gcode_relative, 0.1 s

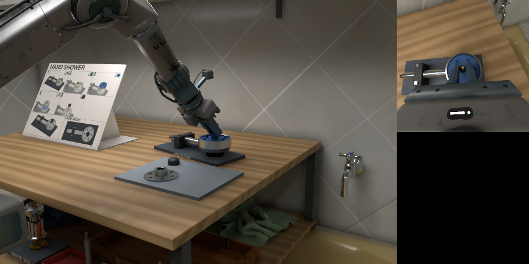R 712 -230 83, 65 -17 -74, -26 -97 -1, 16. Base. Camera -238 -764 329, 83 51 -22, 52 -85 -2

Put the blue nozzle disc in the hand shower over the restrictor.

G91 G1 X-0.1 Y0.0 Z-1.0 A0.0 B0.0 C0.0 S28.8
